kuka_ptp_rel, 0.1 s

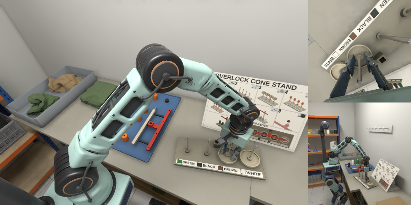R joints 47 46 -11 91 11 45 -37, 349 -449 51, 1 0 -100, 44 90 0, 31. Torso joints 352. Base. Camera -94 -318 757, 67 29 -68, 29 -95 -11

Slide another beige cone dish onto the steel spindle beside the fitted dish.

PTP_REL {A1 -0.07, A2 -0.61, A3 -0.10, A4 0.05, A5 -0.12, A6 0.54, A7 0.07}
